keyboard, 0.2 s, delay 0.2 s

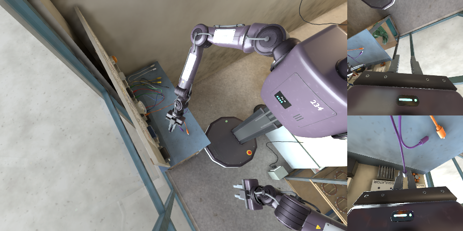R -55 1037 254, -30 81 -51, 86 0 -51, 11. L 262 841 -93, -29 96 -1, 3 0 -100, 30. Base. Camera 1125, -4 95 32, 100 4 0

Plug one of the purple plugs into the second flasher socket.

R> d4 r54 w6 k1 e2 j1 x11
